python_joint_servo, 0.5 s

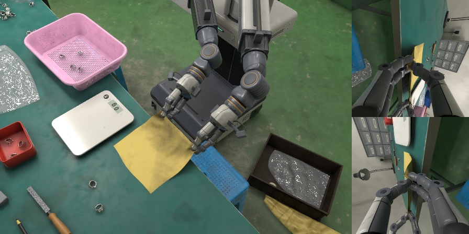R joints -57 80 141 -70 -47 -97, 575 332 800, 92 16 -36, -35 -7 -93, 0, tips 0 -3 145, 12 4 147, -12 3 146. L joints 45 84 36 53 -50 111, 577 486 804, 84 -2 -54, 53 -1 84, 0, tips 0 3 145, 12 -3 147, -12 -3 147. Torso joints 477. Camera 906 789 1561, -37 -45 -81, -78 63 1
right.servo_j([-0.995, 1.395, 0.141, -1.228, -0.815, -1.684])
right.gripper.move(0.000)
right.move_thumb(0.000, -0.003, 0.145)
right.move_index(0.012, 0.004, 0.147)
right.move_middle(-0.012, 0.003, 0.146)
left.servo_j([0.785, 1.458, 0.036, 0.919, -0.875, 1.931])
left.gripper.move(0.000)
left.move_thumb(0.000, 0.003, 0.145)
left.move_index(0.012, -0.003, 0.147)
left.move_middle(-0.012, -0.003, 0.147)
torso.move(0.477)

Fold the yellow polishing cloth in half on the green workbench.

right.servo_j([-0.990, 1.522, 0.122, -1.069, -0.819, -1.896])
right.move_thumb(0.000, 0.024, 0.126)
right.move_index(0.012, -0.019, 0.134)
right.move_middle(-0.012, -0.019, 0.134)
left.servo_j([0.782, 1.643, 0.041, 0.733, -1.057, 2.150])
left.move_thumb(0.000, -0.025, 0.126)
left.move_index(0.012, 0.022, 0.133)
left.move_middle(-0.012, 0.022, 0.133)
